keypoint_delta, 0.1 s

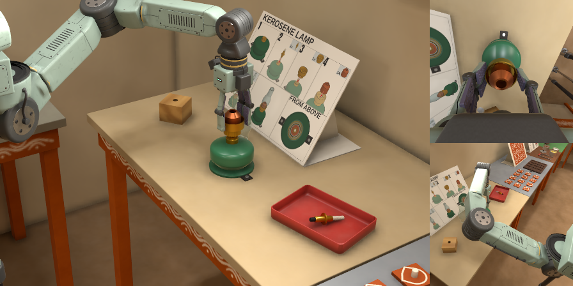R 49 825 1559, 0 100 0, -79 0 -61, 58. Camera 959, 0 50 87, 100 -1 0

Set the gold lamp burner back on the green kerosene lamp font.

R500513500492500494508500506
